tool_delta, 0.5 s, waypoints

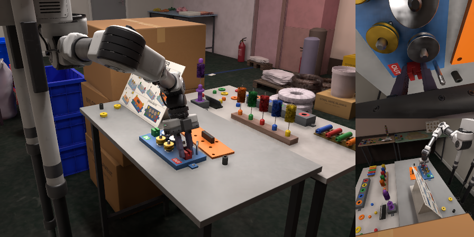R 28 516 961, 19 94 -29, 84 0 54, 24. Base. Camera 550, 0 38 93, 100 0 0

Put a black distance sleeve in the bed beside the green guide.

R498500496500500500515
